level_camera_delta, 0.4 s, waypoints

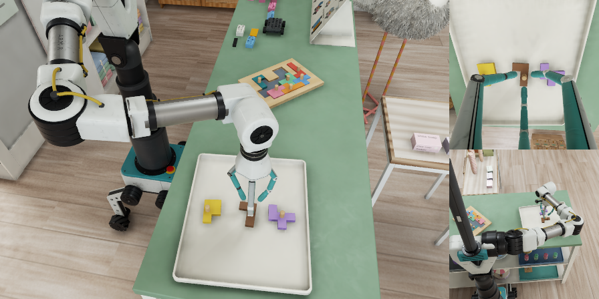R 45 776 503, 0 100 1, 80 1 -60, 37, tips 0 -25 199, 21 12 199, -22 13 199. Base. Camera 1660, -3 75 66, 100 3 0

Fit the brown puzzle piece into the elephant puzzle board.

R499515493499501500499t500501500i500500500m500499500 B500500500
